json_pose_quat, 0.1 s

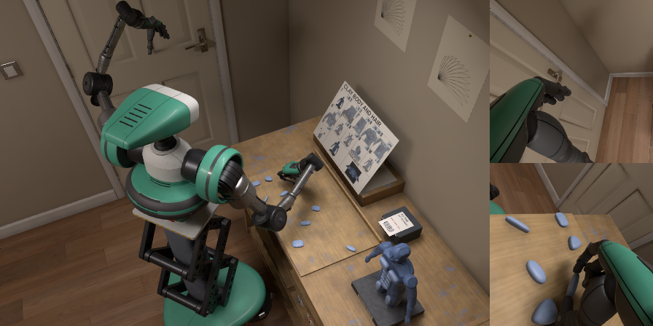R 421 -269 40, 3 4 -100, 7 100 4, 22, tips 17 21 106, 17 72 108, 7 44 66, -10 41 59, -22 40 54. L 432 306 629, 0 0 -100, -100 0 0, 96, tips 15 12 123, 21 -106 124, 4 -106 125, -13 -107 122, -28 -104 102. Base. Camera -758 -822 1633, 56 37 -74, 47 -88 -9
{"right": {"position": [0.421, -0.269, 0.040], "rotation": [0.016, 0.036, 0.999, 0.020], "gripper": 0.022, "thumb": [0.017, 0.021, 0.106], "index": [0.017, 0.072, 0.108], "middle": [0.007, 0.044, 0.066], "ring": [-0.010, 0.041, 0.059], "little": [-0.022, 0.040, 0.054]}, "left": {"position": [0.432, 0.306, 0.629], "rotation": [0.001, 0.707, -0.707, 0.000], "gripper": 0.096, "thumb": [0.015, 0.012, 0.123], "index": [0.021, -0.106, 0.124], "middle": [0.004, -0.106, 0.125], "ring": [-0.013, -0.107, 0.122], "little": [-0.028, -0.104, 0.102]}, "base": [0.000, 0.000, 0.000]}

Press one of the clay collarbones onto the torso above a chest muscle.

{"right": {"position": [0.401, -0.286, 0.055], "rotation": [0.022, 0.138, 0.988, 0.069], "gripper": 0.007, "thumb": [0.017, 0.025, 0.106], "index": [0.017, 0.067, 0.107], "ring": [-0.010, 0.042, 0.058], "little": [-0.021, 0.041, 0.053]}, "left": {"position": [0.431, 0.306, 0.629]}}
